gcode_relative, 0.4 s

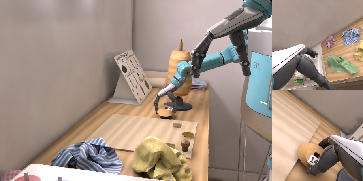R 331 -515 817, -8 16 -98, 88 -45 -14, 69, tips 15 2 124, 21 91 126, 4 82 125. L 409 319 1169, 0 0 -100, -100 0 0, 96, tips 15 12 123, 21 -106 124, 4 -106 125. Base. Camera 685 982 1289, -13 -96 -24, -99 13 2

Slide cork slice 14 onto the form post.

T1 G91 G1 X0.0 Y0.0 Z0.0 A0.0 B0.0 C0.0 S49.4
T1 M100 (thumb) 1.0 18.3 -0.5
T1 M100 (index) 0.2 -15.3 -0.7
T1 M100 (middle) 0.0 -3.3 -1.0
